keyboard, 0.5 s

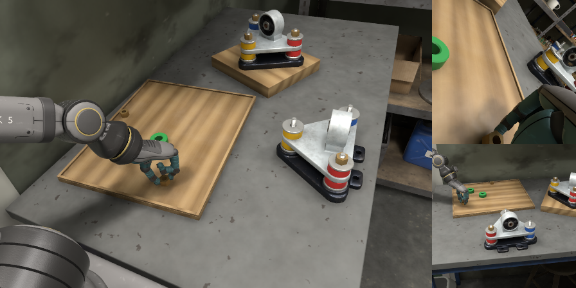R -129 487 445, 0 100 1, 92 0 38, 7, tips 12 25 104, 13 51 105, 6 36 57. Base. Camera 516, -4 67 74, 100 6 0

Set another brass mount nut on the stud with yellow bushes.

> d50 r31 w24 q1 x7 middle 0 0 -3
